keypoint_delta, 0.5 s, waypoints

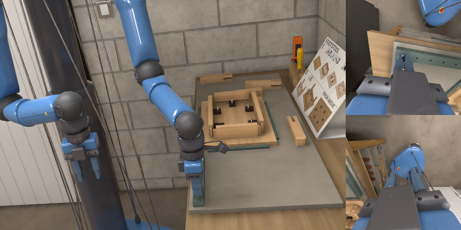R -324 586 861, 0 100 0, -99 0 -10, 40. L -17 688 865, 0 100 0, 8 0 100, 8. Base. Camera 753, -6 44 89, 99 13 0

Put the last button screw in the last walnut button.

R500500500 L565426544496500498503501513 B500500500
